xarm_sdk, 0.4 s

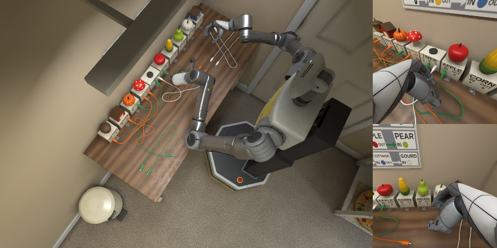R 599 -272 173, 18 51 -84, 94 -34 0, 40, tips 14 23 134, 25 79 135, 6 79 135, -11 80 131. L 646 -3 77, 27 -47 -84, -67 -72 19, 5, tips 17 -35 122, 19 -66 124, 7 -47 80, -11 -43 71. Base. Camera 274 631 1513, 11 -27 -96, -84 -54 6
right.set_servo_cartesian([598.6, -272.2, 173.1, -180.0, -33.2, 70.2])
right.set_gripper_position(325)
right.move_thumb(14.0, 22.9, 134.2)
right.move_index(24.7, 78.6, 135.2)
right.move_middle(6.5, 78.9, 135.2)
right.move_ring(-11.3, 79.6, 131.4)
left.set_servo_cartesian([645.8, -3.2, 76.9, 167.3, -30.6, -36.3])
left.set_gripper_position(39)
left.move_thumb(17.2, -35.4, 122.1)
left.move_index(18.5, -65.6, 124.2)
left.move_middle(7.1, -47.0, 79.9)
left.move_ring(-10.8, -43.2, 71.1)
base.move(0.0, 0.0, 0.0)

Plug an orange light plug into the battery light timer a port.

right.set_servo_cartesian([598.8, -272.3, 172.9, -180.0, -33.1, 70.2])
right.set_gripper_position(324)
right.move_thumb(13.9, 23.2, 134.2)
right.move_index(24.7, 78.7, 135.2)
right.move_middle(6.5, 79.2, 135.2)
left.set_servo_cartesian([623.8, -41.4, 73.1, 170.6, -31.3, -55.4])
left.set_gripper_position(34)
left.move_thumb(17.5, -35.3, 122.1)
left.move_index(18.5, -65.3, 124.1)
left.move_middle(7.1, -47.1, 80.1)
left.move_ring(-10.8, -43.2, 71.2)
